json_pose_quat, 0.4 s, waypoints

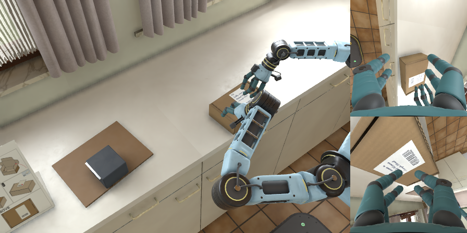R 575 27 130, 14 53 -83, -86 48 16, 23, tips 20 -19 131, 19 20 131, -19 20 131, -19 -20 131. L 446 226 190, 50 3 -87, 86 6 50, 75, tips 18 46 131, 19 -46 131, -19 -46 131, -19 45 131. Base. Camera -76 809 1119, 55 -34 -76, -57 -82 -5
{"right": {"position": [0.575, 0.027, 0.130], "rotation": [0.201, -0.467, 0.836, 0.206], "gripper": 0.023, "thumb": [0.020, -0.019, 0.131], "index": [0.019, 0.020, 0.131], "middle": [-0.019, 0.020, 0.131], "ring": [-0.019, -0.020, 0.131]}, "left": {"position": [0.446, 0.226, 0.190], "rotation": [0.177, 0.658, 0.707, 0.189], "gripper": 0.075, "thumb": [0.018, 0.046, 0.131], "index": [0.019, -0.046, 0.131], "middle": [-0.019, -0.046, 0.131], "ring": [-0.019, 0.045, 0.131]}, "base": [0.000, 0.000, 0.000]}

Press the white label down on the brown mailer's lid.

{"right": {"position": [0.517, -0.065, 0.172], "rotation": [0.154, -0.368, 0.910, 0.108], "gripper": 0.024, "thumb": [0.019, -0.020, 0.131], "middle": [-0.019, 0.020, 0.132]}, "left": {"position": [0.445, 0.225, 0.190], "ring": [-0.019, 0.046, 0.131]}}
